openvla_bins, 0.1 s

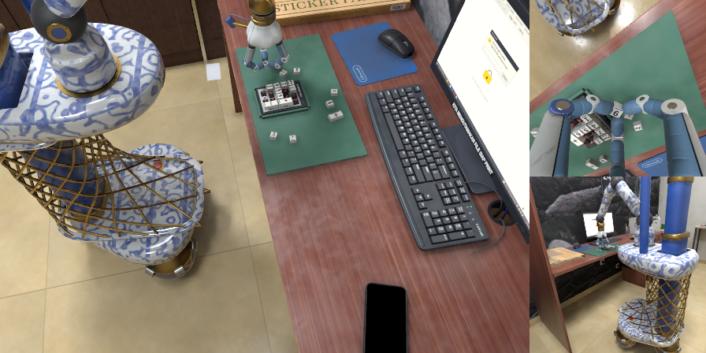R 2 -298 1203, 4 53 85, 79 -54 30, 16, tips 0 -16 132, 14 8 132, -14 8 133. Base. Camera 1672, -4 -52 -85

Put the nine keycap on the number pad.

136 139 121 127 108 95 2 128 128 128 128 128 128 128 128 128 128 128 128
